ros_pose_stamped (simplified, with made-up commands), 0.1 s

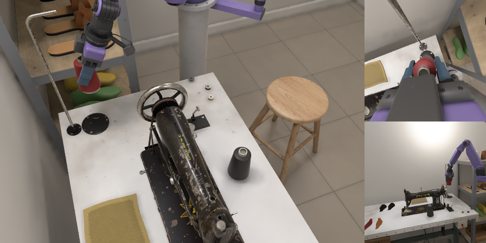R 499 -117 220, 27 -38 -88, -82 -57 0, 49. Camera 993 421 851, -56 -27 -78, -42 91 -1
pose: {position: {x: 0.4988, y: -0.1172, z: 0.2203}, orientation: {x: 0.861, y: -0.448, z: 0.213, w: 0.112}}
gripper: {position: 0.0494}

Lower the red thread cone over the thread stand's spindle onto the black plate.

pose: {position: {x: 0.5112, y: -0.1301, z: 0.1882}, orientation: {x: 0.861, y: -0.447, z: 0.214, w: 0.111}}
gripper: {position: 0.0449}
